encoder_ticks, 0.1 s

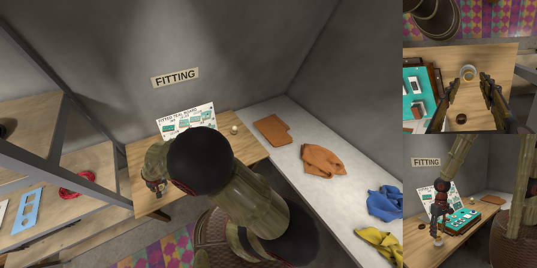R joints -58 6 40 105 0 20 38, 292 414 93, 8 13 -99, -34 93 9, 53. Torso joints 267. Base. Camera 45 188 914, 60 -5 -80, -8 -100 0
1392,2112,2505,3248,2047,2274,2480,53,267,0,0,2048

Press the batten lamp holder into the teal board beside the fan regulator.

1392,2175,2486,3197,2050,2360,2477,53,267,0,0,2048
